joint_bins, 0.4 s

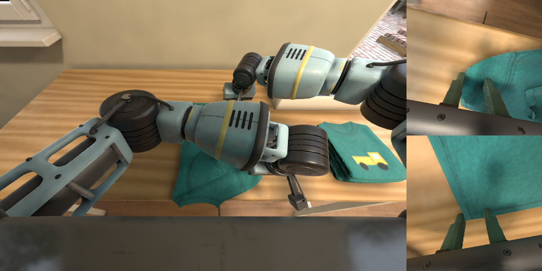R joints 124 23 -106 77 79 -64 59, 668 -132 826, 35 1 -94, 0 100 1, 32. L joints 113 -16 -92 91 72 -93 107, 359 -172 827, 19 -1 -98, 1 100 -1, 33. Torso joints 350. Base. Head 0 55. Camera 205 0 1239, 57 0 -82, 0 -100 0

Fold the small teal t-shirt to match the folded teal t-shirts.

125 127 128 125 127 130 127 75 126 129 126 128 126 130 128 77 128 128 128 128 128 128
